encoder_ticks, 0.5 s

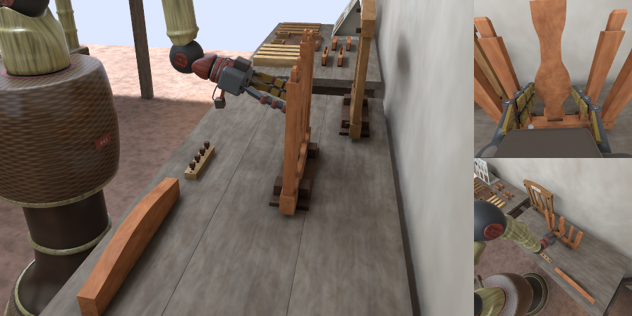R joints -10 29 32 112 2 -64 0, 695 116 198, 93 14 -35, 15 -99 0, 81. Torso joints 208. Base. Camera 942 -796 553, -35 81 -47, 92 39 -2
1929,2380,2414,3328,2069,1324,2049,81,208,0,0,2048

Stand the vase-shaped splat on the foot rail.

1931,2392,2421,3321,2066,1311,2049,72,208,0,0,2048
